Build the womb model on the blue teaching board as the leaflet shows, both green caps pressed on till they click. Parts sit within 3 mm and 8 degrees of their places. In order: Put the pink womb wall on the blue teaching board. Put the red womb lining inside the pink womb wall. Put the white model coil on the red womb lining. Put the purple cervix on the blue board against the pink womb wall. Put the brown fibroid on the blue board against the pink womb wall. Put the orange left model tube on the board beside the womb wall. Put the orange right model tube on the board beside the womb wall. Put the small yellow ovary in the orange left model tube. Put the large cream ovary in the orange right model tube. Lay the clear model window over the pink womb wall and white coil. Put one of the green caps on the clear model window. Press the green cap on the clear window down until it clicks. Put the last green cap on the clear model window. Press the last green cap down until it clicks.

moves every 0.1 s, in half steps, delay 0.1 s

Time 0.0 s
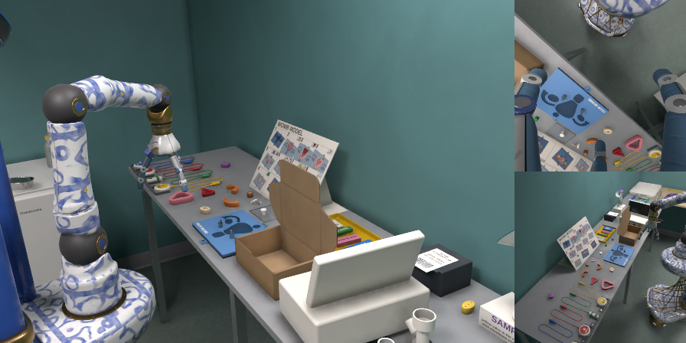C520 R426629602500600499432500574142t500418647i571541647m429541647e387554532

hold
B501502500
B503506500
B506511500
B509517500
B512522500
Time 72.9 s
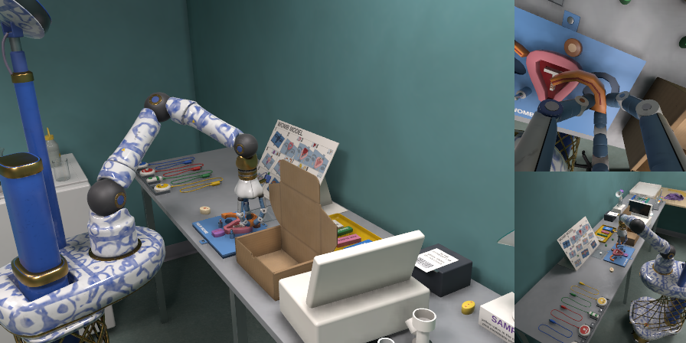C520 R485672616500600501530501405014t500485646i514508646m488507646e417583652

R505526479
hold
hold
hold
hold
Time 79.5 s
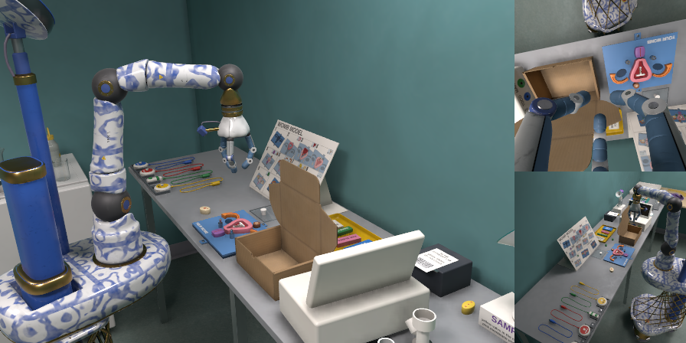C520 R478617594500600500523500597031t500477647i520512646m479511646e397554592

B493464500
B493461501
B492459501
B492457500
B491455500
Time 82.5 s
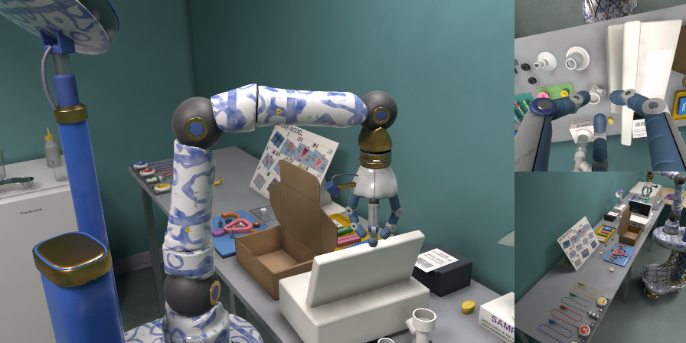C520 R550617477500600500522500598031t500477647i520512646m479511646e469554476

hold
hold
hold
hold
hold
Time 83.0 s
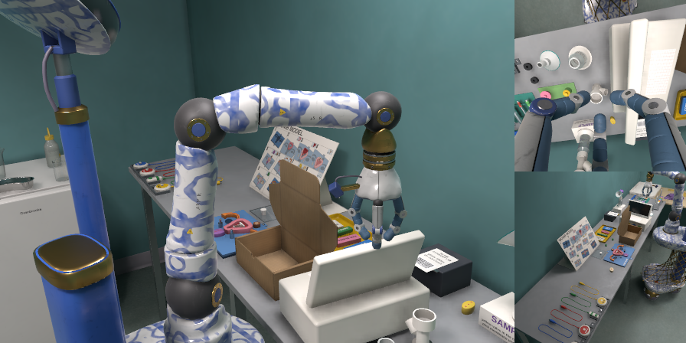C520 R551617476500600500522500598031t500477647i520512646m479511646e470554474

hold
hold
hold
R504496502499506498500
R512494506496514498500
R520492510493522498500e514504519
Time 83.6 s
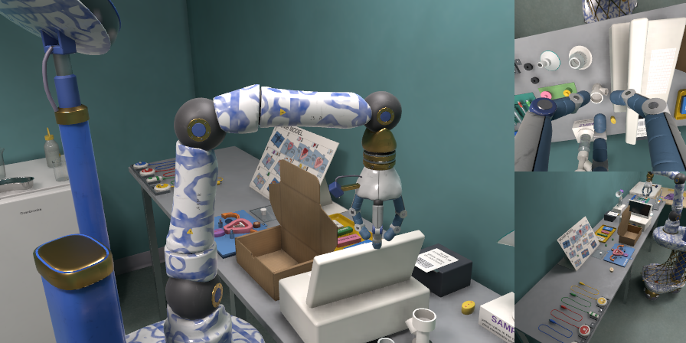C520 R551616476500600500524500597031t500477647i520512646m479511646e470554474

R528492514492530496500e519504516
R533494515492538493500e527506520
R540500518494544495500e534510522
R546506519496548495500e543512518
R549512516498552494500e549514509
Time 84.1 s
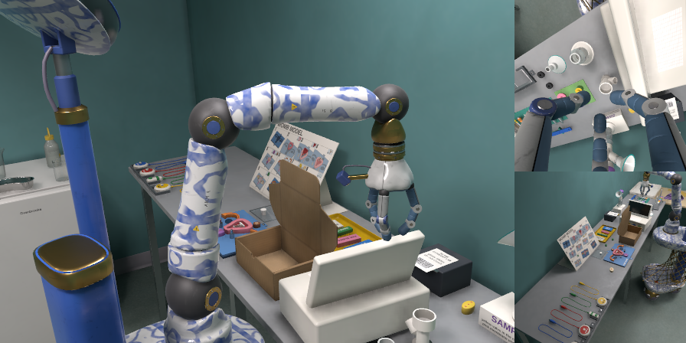C520 R560615479502600492553505585031t500477647i520512646m479511646e477556480

R549516513499552496500e553516501
R550520511503552498500e555516494
R548524505508550497500e553516484
R544522500510546497500e545516477
R536516496510542497500e541516475
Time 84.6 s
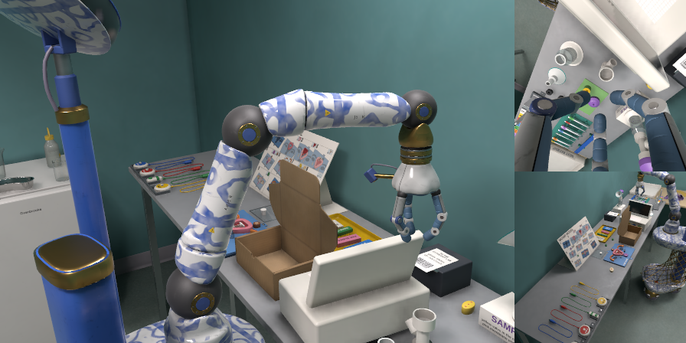C520 R573620482501600492587503549031t500477647i520512646m479511646e492561480

R531512495510536500500e531512475
R522508493509526499500e523510478
R514504495506518498500e512506486
Re505502494
R501500502
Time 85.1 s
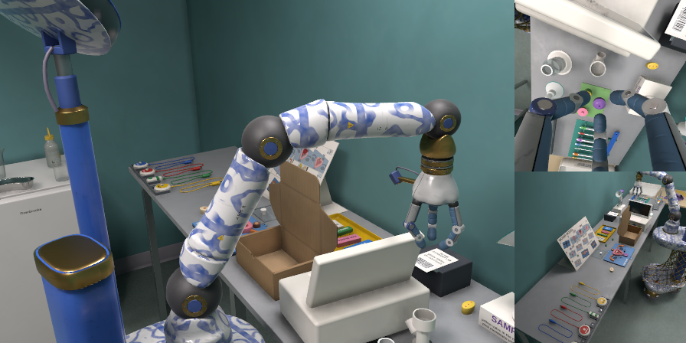C520 R581623481500600499598500521031t500477647i520512646m479511646e500564474

hold
hold
hold
R510514507501508502500t500505500i496498500m504498500
R525532514502518503500
R540550520505536504500t500505500i496498500m504498500
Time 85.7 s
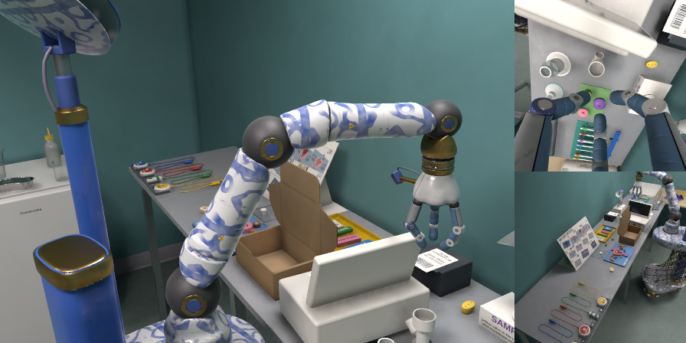C520 R582624482500600500598500518029t500478647i520511646m480511646e501565474

R549562526510554503500t500505500i496498500m504498500
R556570529512562503500t500505500i496498500m504498500
R557574530512566503500t500505500i496498500m504498500
R556574536514570502500t500505500i496497500m504498500
R551572542514574499500t500505500i496497500m504498500
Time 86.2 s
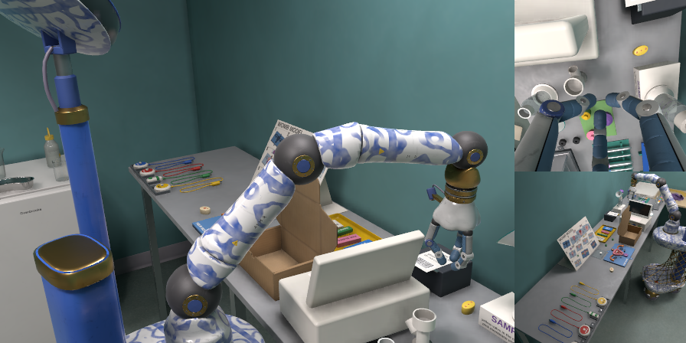C520 R595642489498600509595505469015t500486647i514508647m486508647e515576477

R545570551513578498500t500505500i496497500m504498500
R538566559512580496500t500505500i495497500m504497500
R533562555508564494500t500505500i495498500m505497500
R529558543505544494500t500504500i495497500m505497500
R518550524503522498500i495497500m505497500
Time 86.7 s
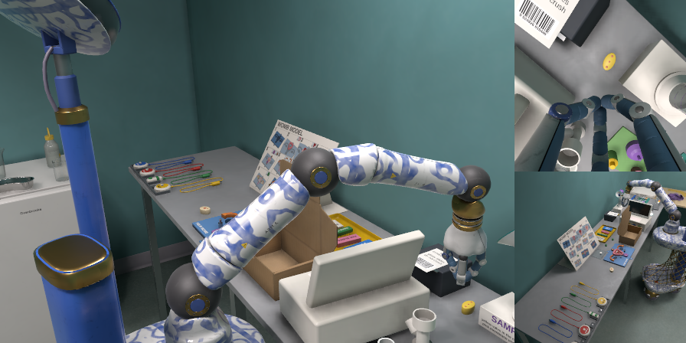C520 R607661503508598517554510416002t500493647i508505647m491505647e523584484

R506540508502506499500t500504498i495497497m505497497
R500524500t500506497i493496496m506496496
Ri494496496
Ri493496496m506496496
Rm506496497
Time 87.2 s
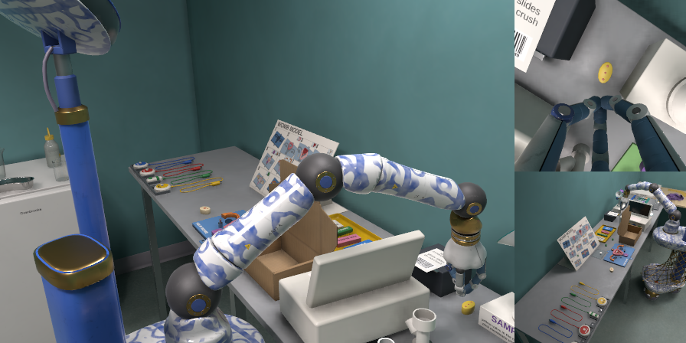C520 R610670506511598518546511412000t500494647i507504648m493504647e525587486

R501502502
R510524510
R520544520i494496497m506497497
R522550526
R517542527
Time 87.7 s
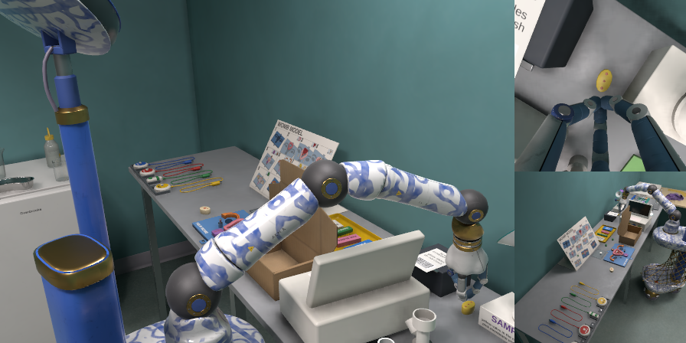C520 R613676509511598517546511412000t500494647i507504648m493504647e527591487

R514530522t500505497
R510524517
R504518509i494497496
R502510503m505497497
R497510500
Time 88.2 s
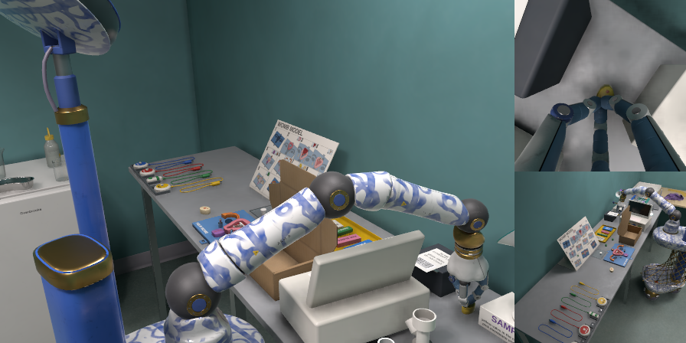C520 R616683513511598517546510412000t500494647i507504648m494504647e531599490

R492510496t500504498i494497497m504498498
R485510493
R480508490
R473508487m503499498
R468510484
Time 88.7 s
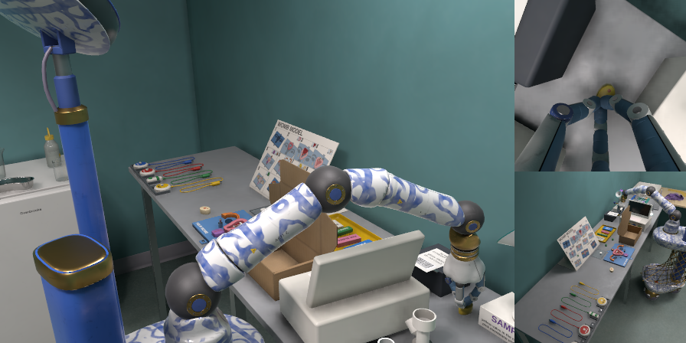C520 R612683512512598518546510412000t500493647i507504647m495504646e529596490

R468510484t500504497i494498497
R469508485
R480500490
R492490496t500504498
R499474498
